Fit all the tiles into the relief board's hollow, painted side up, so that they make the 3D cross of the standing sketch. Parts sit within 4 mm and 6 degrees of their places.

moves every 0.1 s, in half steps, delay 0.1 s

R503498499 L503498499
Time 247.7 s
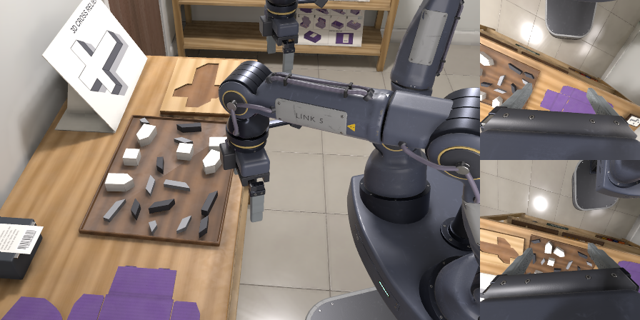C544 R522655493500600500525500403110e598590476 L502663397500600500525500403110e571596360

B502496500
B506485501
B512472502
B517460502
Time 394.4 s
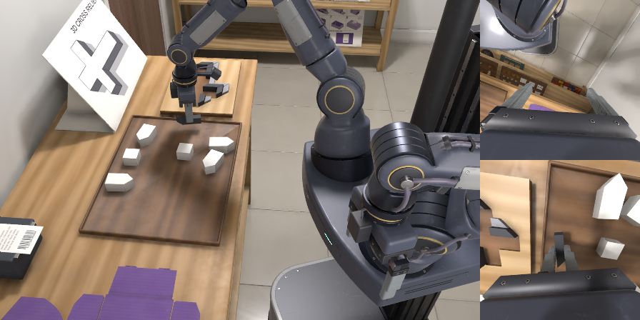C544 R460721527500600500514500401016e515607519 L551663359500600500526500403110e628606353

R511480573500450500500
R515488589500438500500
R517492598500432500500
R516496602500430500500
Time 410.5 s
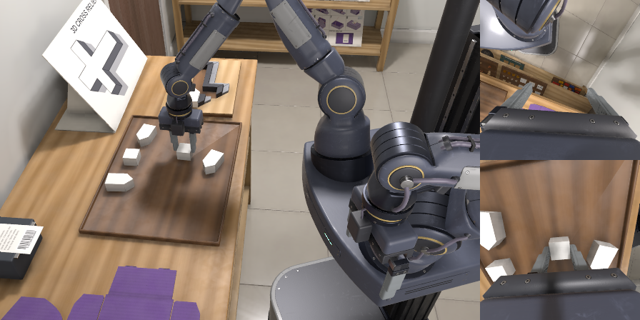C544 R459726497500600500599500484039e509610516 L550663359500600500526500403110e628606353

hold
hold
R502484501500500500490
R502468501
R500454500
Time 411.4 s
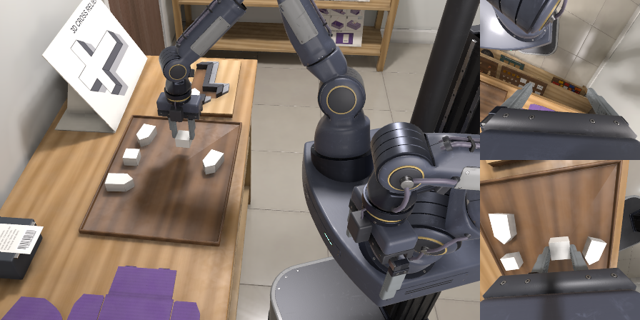C544 R459716499500600500599500484038e515606516 L551663359500600500526500403110e628606353

R506488593
R507494613500498500500
R506496626500498500500
R506496634500498500500
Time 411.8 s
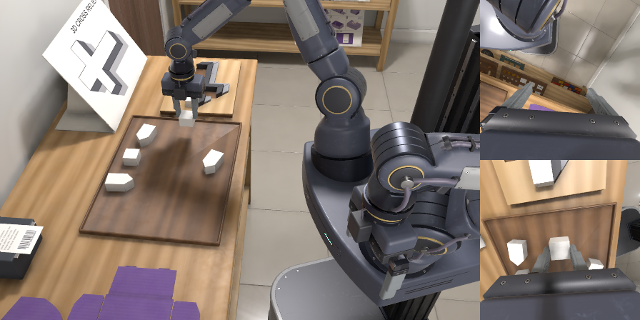C544 R460713522500600500599500486038e520605522 L551663359500600500526500403110e628606353

R509498633500496500500
R509500633
R507500632502498501500
R507498632502498501500
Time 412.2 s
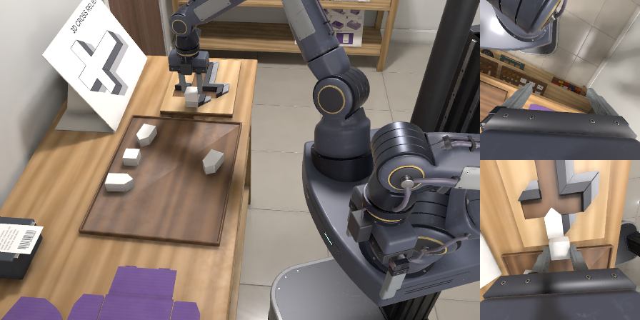C544 R461713548501600499599499488038e522609530 L551663359500600500526500403110e628606353

R507498632502498501500
R508500630502498501500
R507500629502496501500
R506500615
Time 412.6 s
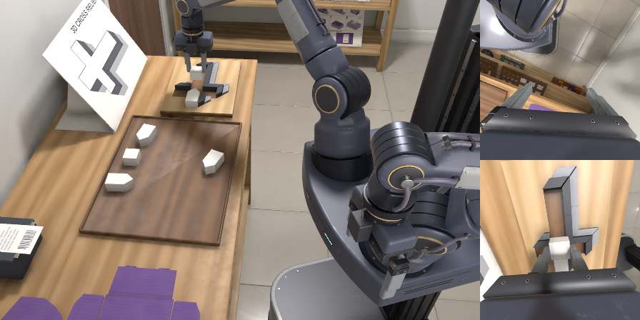C544 R463713580500600500599500490038e521618540 L551663359500600500526500403110e628606353

R507504599
R503510570
R503514544
R502514520
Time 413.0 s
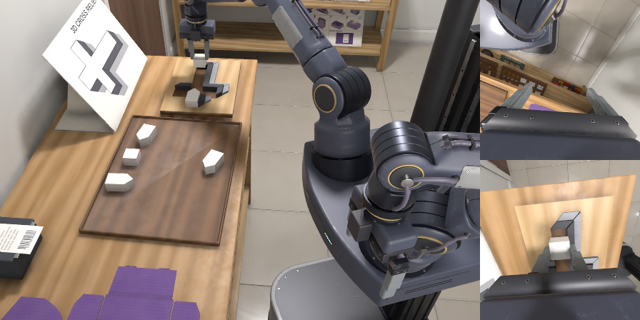C544 R464715600500600500600500491038e518631548 L551663359500600500526500403110e628606353

R501512506
R500508500500498500500
R501504498
hold
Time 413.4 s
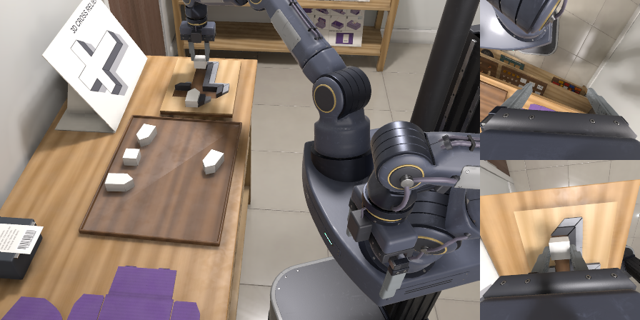C544 R464718601500600500600500491038e518635550 L551663359500600500526500403110e628606353

hold
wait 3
R502496497
hold
hold
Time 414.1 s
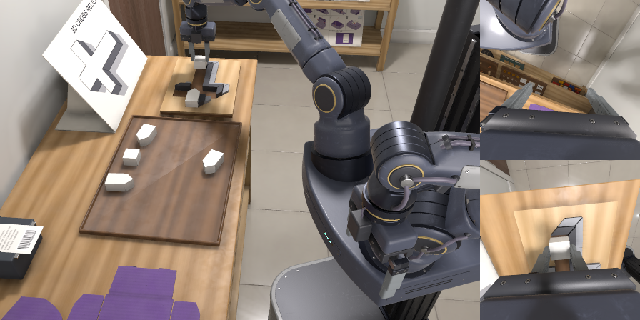C544 R464718601500600500600500492038e518635550 L551663359500600500526500403110e628606353

R501498498
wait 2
R502500501
R502502501
R502506501
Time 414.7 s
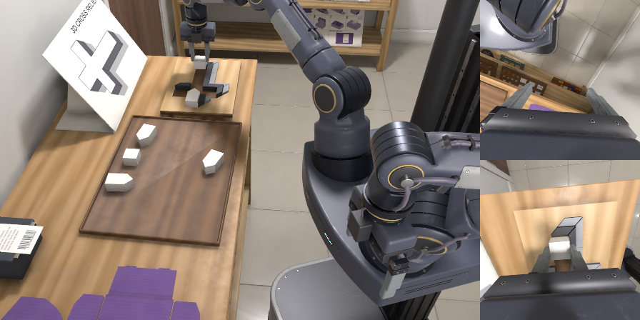C544 R464718601500600500600500492038e518635550 L551663359500600500526500403110e628606353

R501510498
R501514498
R503518499
R503520499
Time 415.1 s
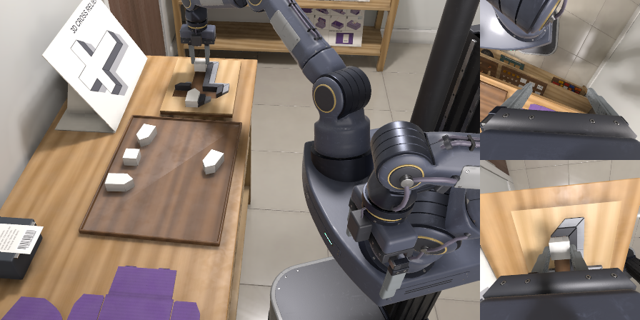C544 R464721601500600500600500492038e517636550 L551663359500600500526500403110e628606353

R501516498
R500510500
R500504500
R500502500
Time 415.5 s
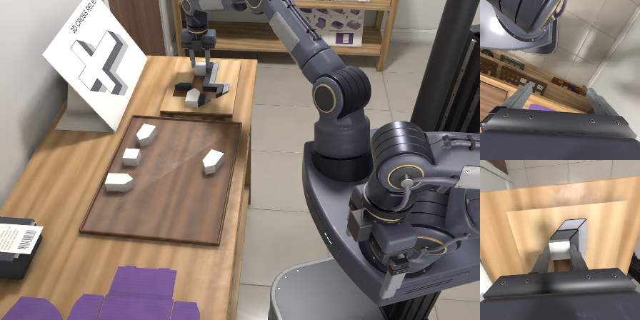C544 R464725601500600500600500492038e517638551 L551663359500600500526500403110e628606353

R501500498
hold
hold
R501500498500502500510
hold
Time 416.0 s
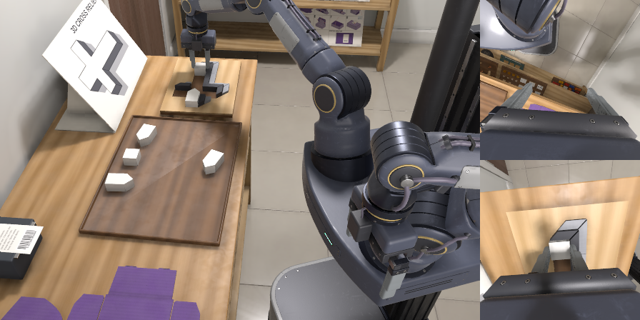C544 R464725602500600500600500492038e516638551 L551663359500600500526500403110e628606353

hold
hold
hold
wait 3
R503480499
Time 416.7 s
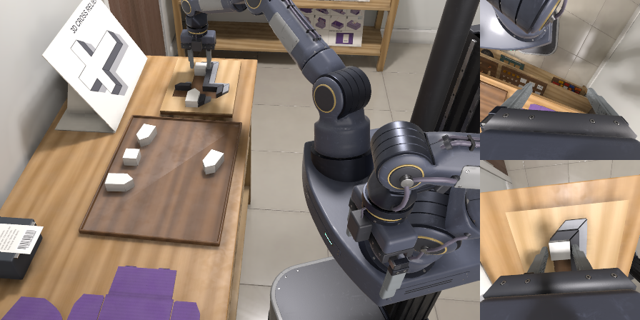C544 R464725601500600500600500491048e516638551 L551663359500600500526500403110e628606353

R502464497500500500503
R503466480
R507478459500502500500
R512484432500506500500
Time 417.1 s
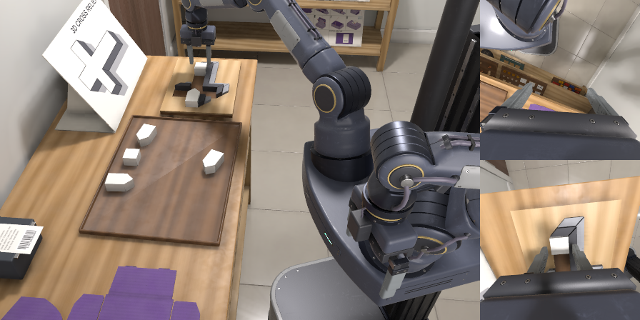C544 R464720600500600500600500491051e517635550 L551663359500600500526500403110e628606353

R514488410500510500500
R516492387500512500500
R519496375500512500500
R519496371500512500500
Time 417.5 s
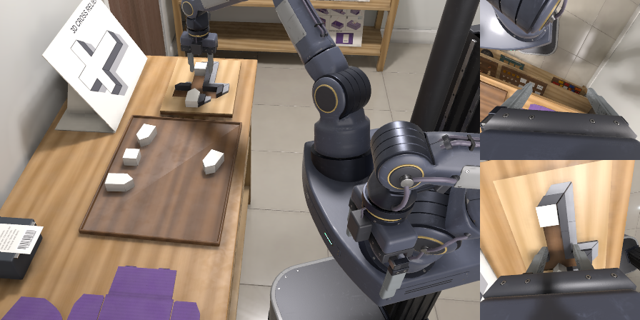C544 R466718581500600500599500484051e521620542 L551663359500600500526500403110e628606353

R519496368498512499500
R519498368498512499500
R520500373498510499500
R518500372498512499500
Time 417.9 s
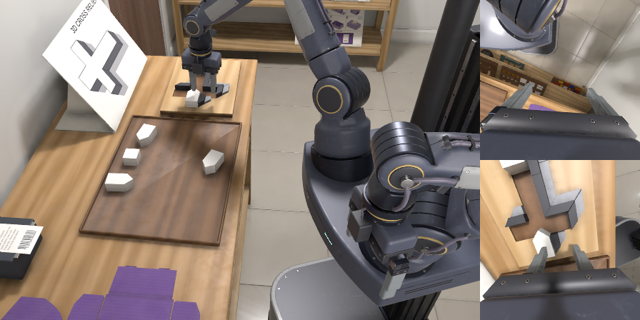C544 R470718553500600500597500475051e525608531 L551663359500600500526500403110e628606353

R518498372500512500500
R518498370500512500500
R518498372498512499500e501486472
R519498371498512499500e495490474
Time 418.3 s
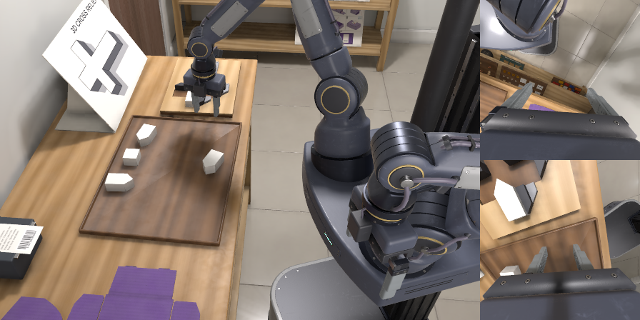C544 R474718525500600501594500467051e527602522 L551663359500600500526500403110e628606353

R518498377500512500500
R515500389500510500500
R514504405498510499500
R512506432
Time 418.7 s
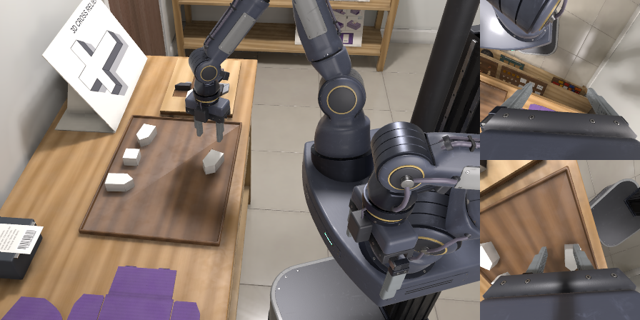C544 R477718497500600501591500459051e525599515 L551663359500600500526500403110e628606353

R507510455498504499500
R504510479
R501508494
R502506501
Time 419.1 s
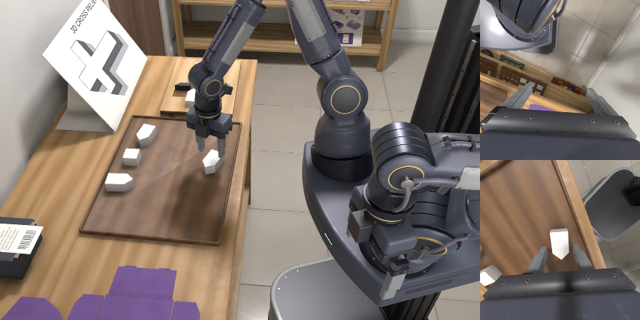C544 R479720487501600500589499455051e521600512 L551663359500600500526500403110e628606353

hold
hold
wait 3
R501500503
hold
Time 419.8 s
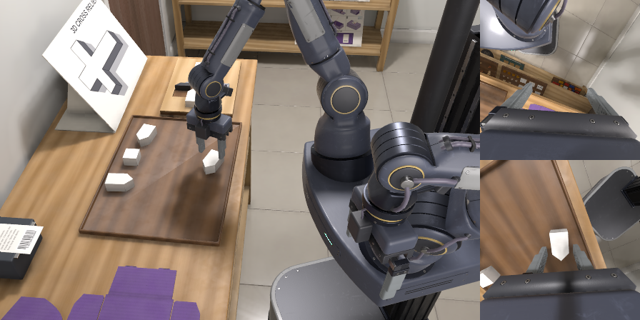C544 R479721487501600500589499455051e520601512 L551663359500600500526500403110e628606353

hold
hold
R502506501
R502514501
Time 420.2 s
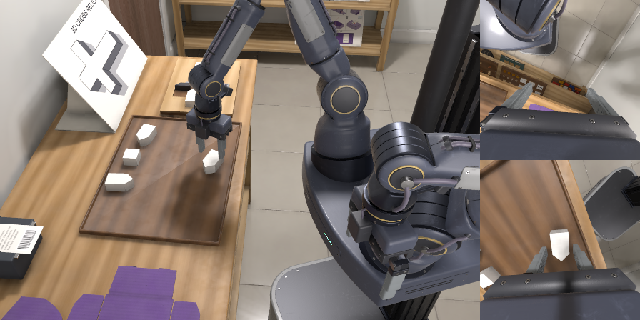C544 R479721487501600500589499455051e520601512 L551663359500600500526500403110e628606353

R502520501
R502522501
R502518501
R502510501
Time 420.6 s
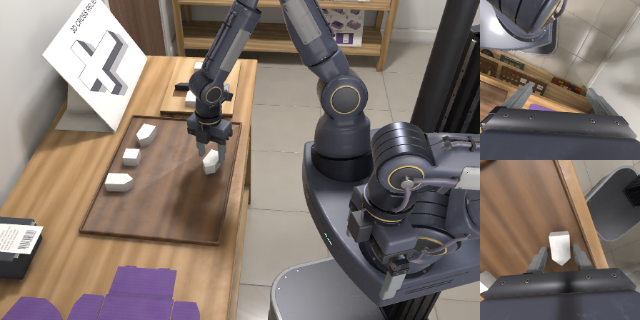C544 R479725487501600500589499455051e517602511 L551663359500600500526500403110e628606353

hold
hold
R500498500499502502479
hold
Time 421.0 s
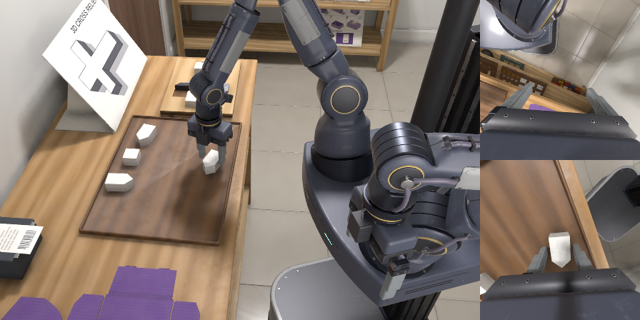C544 R479726487501600500589499455051e515603511 L551663359500600500526500403110e628606353

R502500501500500500500
hold
hold
hold
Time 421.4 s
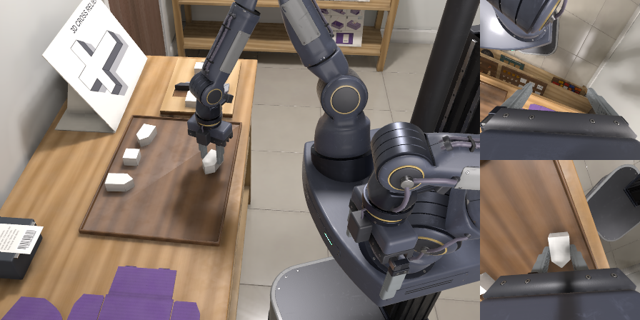C544 R479727487500600500589499455039e516603511 L551663359500600500526500403110e628606353

hold
hold
R503478499
R501458503
R499448516502506501500
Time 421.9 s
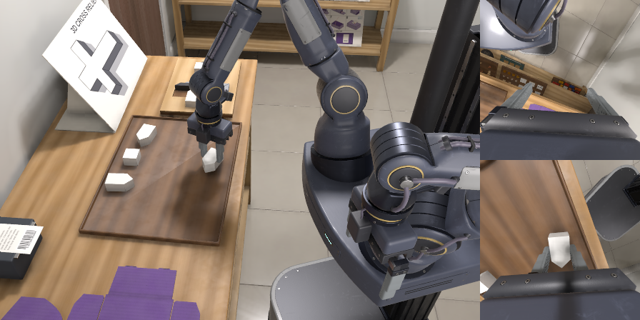C544 R479723487500600500589500455038e517602511 L550663359500600500526500403110e628606353

R498450537500516500500
R496460563500528500500
R494472586500536500500
R490484602500544500500
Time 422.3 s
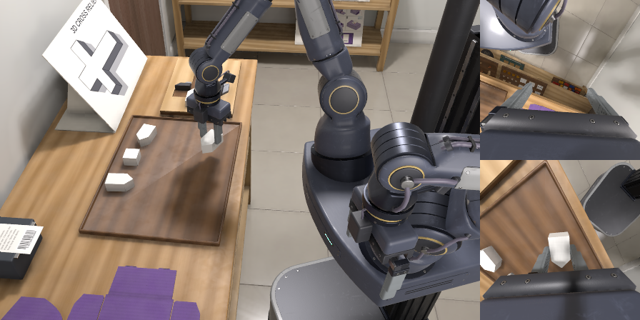C544 R478714497500600500581500442038e527598514 L551663359500600500526500403110e628606353

R489492616500548500500
R489496623500550500500
R490498621502550501500
R491500620503550499500
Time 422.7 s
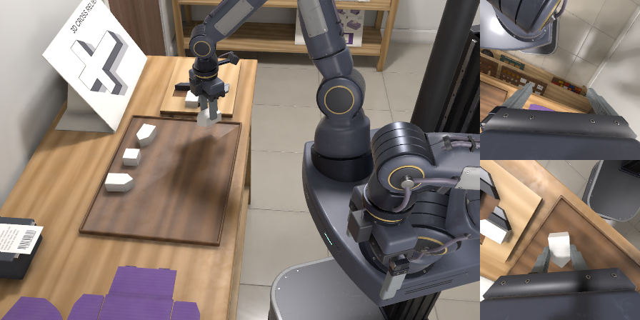C544 R475712523500600499555499416038e530598518 L551663359500600500526500403110e628606353

R491500617501550498500
R489500616500550500500
R489498616502550501500
R492500603502544501500
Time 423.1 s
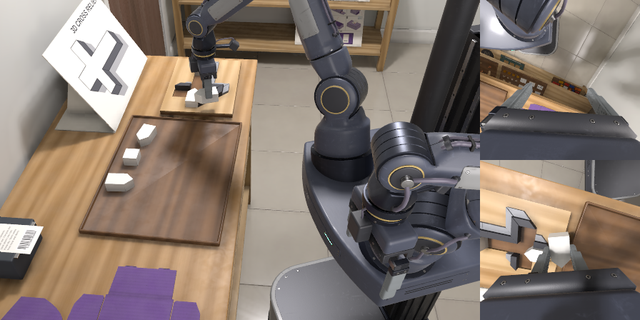C544 R473713549501600499519499402038e527602523 L551663359500600500526500403110e628606353

R494502588502538501500
R496506563502526501500
R496508540500516500500
R499508521500510500500
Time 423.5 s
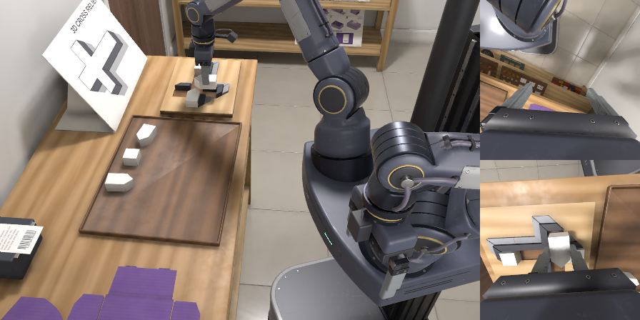C544 R471714566500600500494500400038e522608529 L551663359500600500526500403110e628606353

R501508506
R501504498
R501502498
R501500498
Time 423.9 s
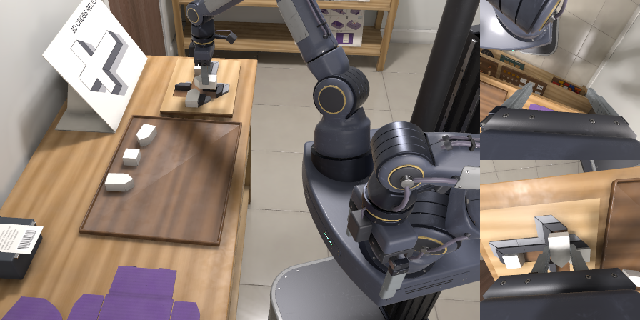C544 R471715568500600500491500400038e521610530 L551663359500600500526500403110e628606353

hold
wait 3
R502498497
hold
hold
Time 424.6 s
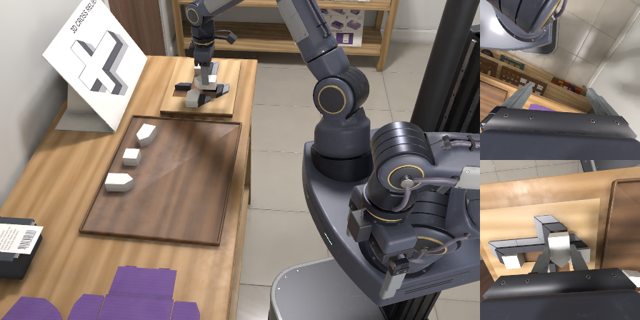C544 R471716568500600500491500400038e521610530 L551663359500600500526500403110e628606353

hold
R500500500
R499502502
R500506500500498500500
R503512499
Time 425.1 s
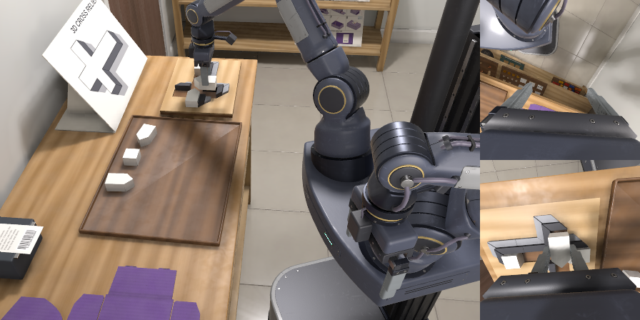C544 R471716568500600500491500400038e520610530 L551663359500600500526500403110e628606353

R503520499
R500526500
R500528500
R503526499
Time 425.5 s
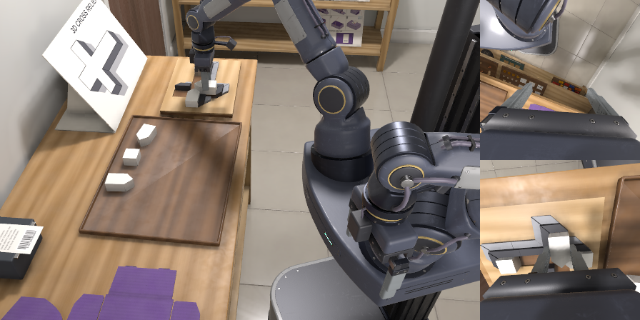C544 R471721568500600500492500400038e519612531 L551663359500600500526500403110e628606353

R504516498
R503506499
R503502499
hold
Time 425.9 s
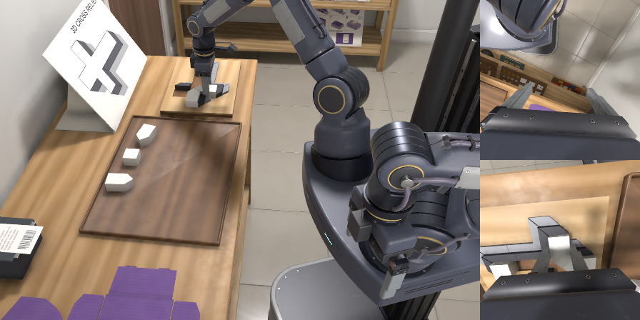C544 R471725568500600500492500400038e517614532 L551663359500600500526500403110e628606353

hold
R501500498500500500510
hold
hold
hold
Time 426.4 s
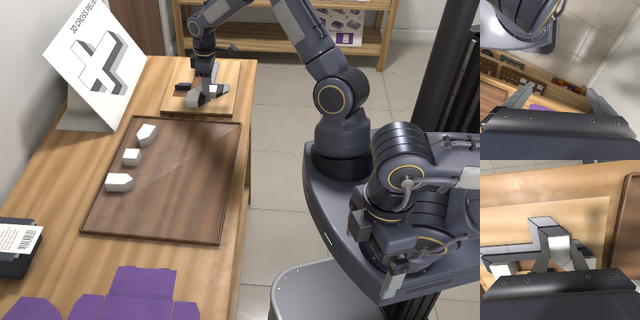C544 R471725568500600500492500400047e517614532 L551663359500600500526500403110e628606353

hold
R502498501
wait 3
R501480498
R499466497500500500503
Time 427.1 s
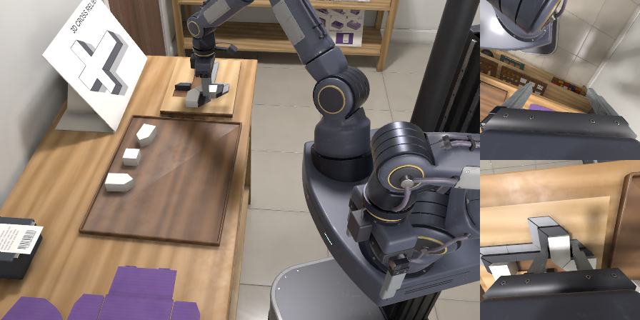C544 R471725568500600500492500400048e517614532 L551663359500600500526500403110e628606353

R493468484
R483478466
R469486440
R458492420
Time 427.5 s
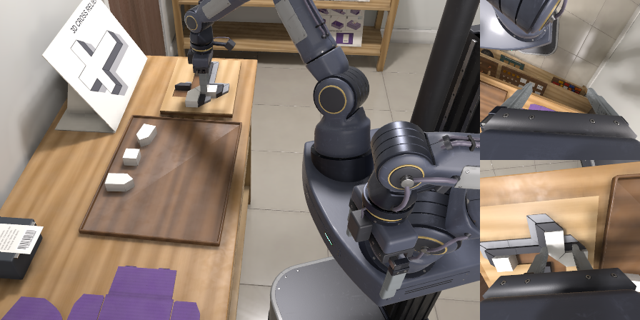C544 R469719564500600500492500400048e519611529 L551663359500600500526500403110e628606353

R450494403500498500500
R445496392
R442498386500498500500
R442498388
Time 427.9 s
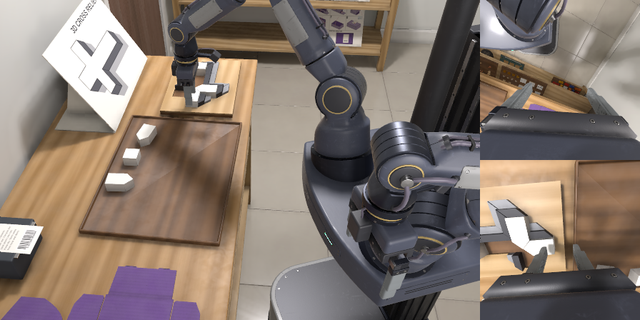C544 R458718544500600500493500400051e514609522 L551663359500600500526500403110e628606353

R442498388
R442500388
R442498388500498500500
R442498388e461522457
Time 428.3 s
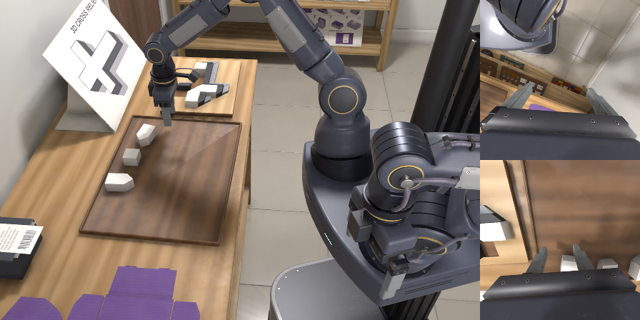C544 R445718519500600500493500400051e506611512 L550663359500600500526500403110e628606353

R443498391499498502500
R443500391499498502500
R441498387
R442498388
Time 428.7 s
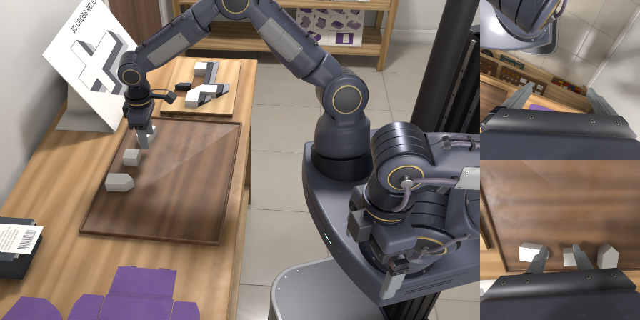C544 R432718494500600500495500400051e497617501 L550663359500600500526500403110e628606353

R448500402
R458502420499498502500
R472506443
R482508461
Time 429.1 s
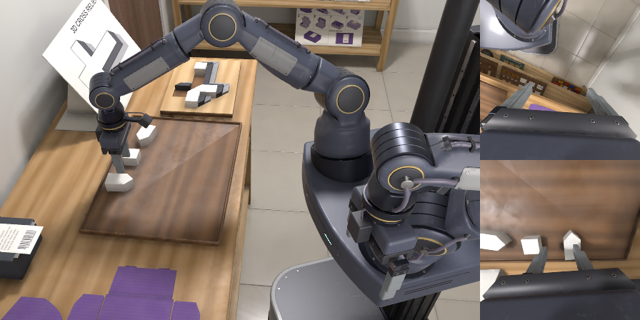C544 R420718473500600500495500400051e489626488 L550663359500600500526500403110e629606353

R490510482
R498508496
R502504501
R502502501
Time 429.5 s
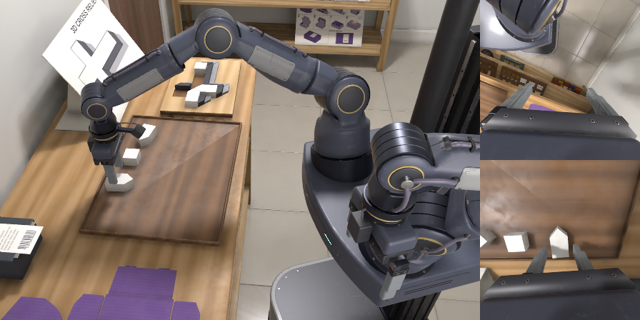C544 R417720467500600500496500400051e486629485 L551663359500600500526500403110e629606353

hold
hold
R502500501
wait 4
R502498504
hold
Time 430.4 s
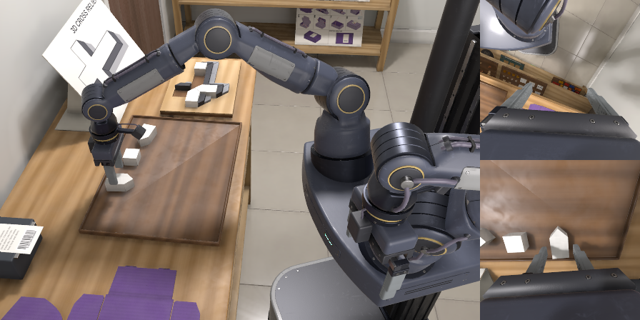C544 R417721467500600500496500400051e486629485 L551663359500600500526500403110e629606353

hold
hold
R502504501500498500500
R502512501
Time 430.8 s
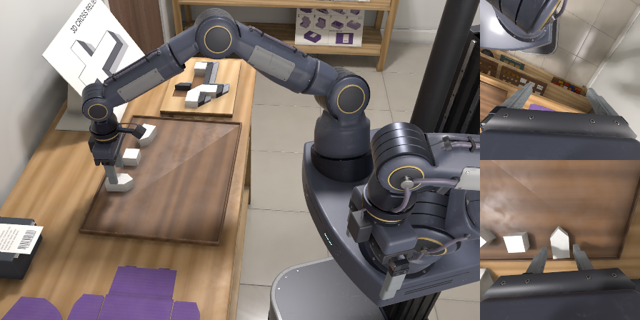C544 R417721468500600500496500400051e486629485 L551663359500600500526500403110e629606353

R502518501
R502520501
R502516501
R502508501
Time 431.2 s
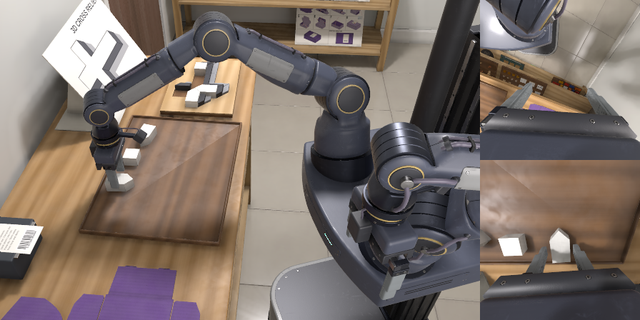C544 R417725468500600500497500400051e485631485 L551663359500600500526500403110e629606353

R502502501
hold
R502500501500500500479
hold
hold
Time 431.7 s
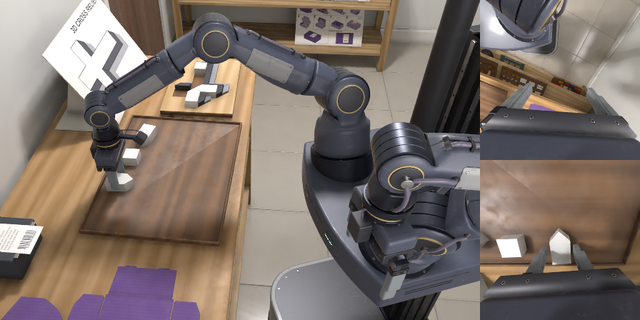C544 R417726468500600500497500400051e485632485 L551663359500600500526500403110e629606353

hold
hold
hold
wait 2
R502478501
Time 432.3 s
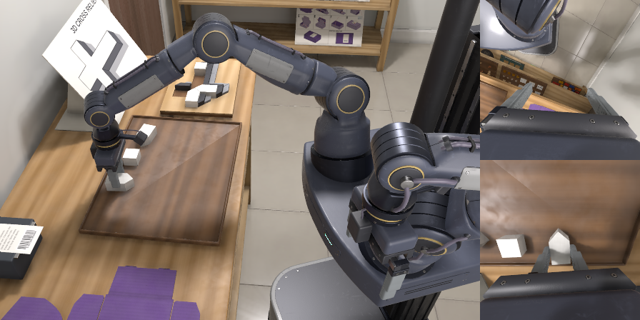C544 R417726468500600500496500400038e485632485 L551663359500600500526500403110e629606353

R502458504
R507448516
R512450533
R520458562
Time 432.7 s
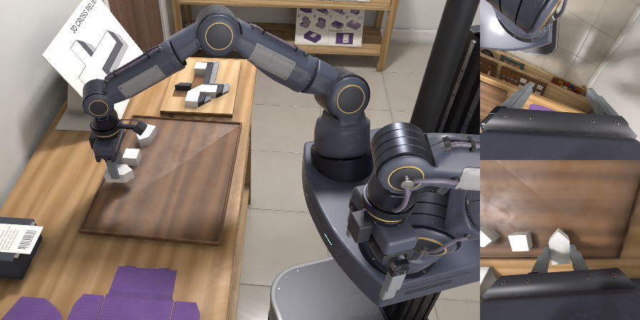C544 R418718470500600500497500400038e487628486 L551663359500600500526500403110e629606353

R528472584500502500500
R533484598
R537490610
R539496614501502498500
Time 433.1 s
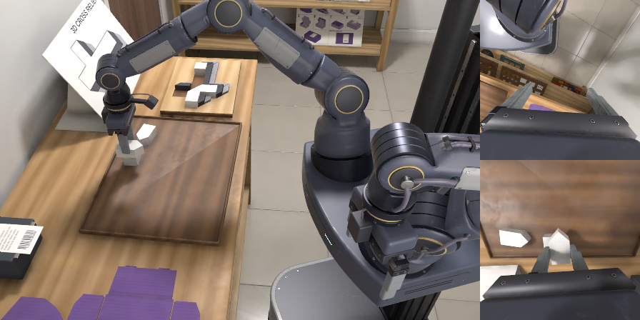C544 R424713489500600500496500400038e493620496 L551663359500600500526500403110e629606353

R539498614
R539498612500502500500
R538498616
R538498613500502500500
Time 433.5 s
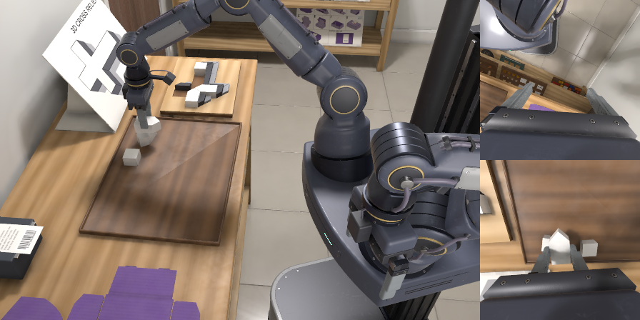C544 R433713514500600500494500400038e500616508 L550663359500600500526500403110e628606353

R538498613
R538498613500502500500
R539498614
R539498614502502501500
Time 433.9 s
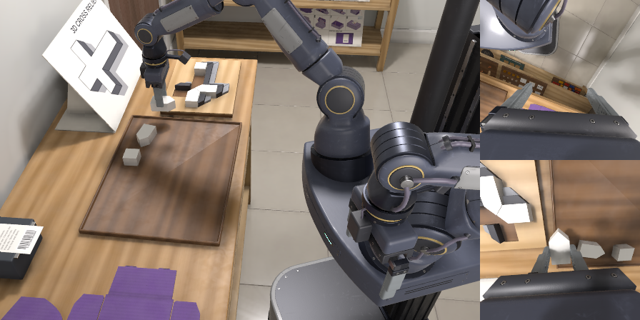C544 R441713539500600499493499400038e505615518 L550663359500600500526500403110e628606353

R539498612
R534498597500502500500
R530500585
R523506561
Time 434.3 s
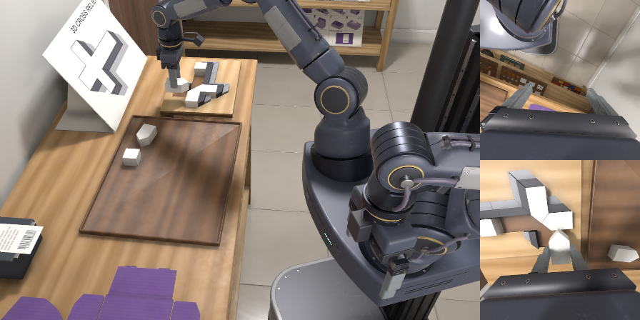C544 R448713560500600500492500400038e509618527 L550663359500600500526500403110e628606353

R515508540
R507508519
R502506504
R503506499
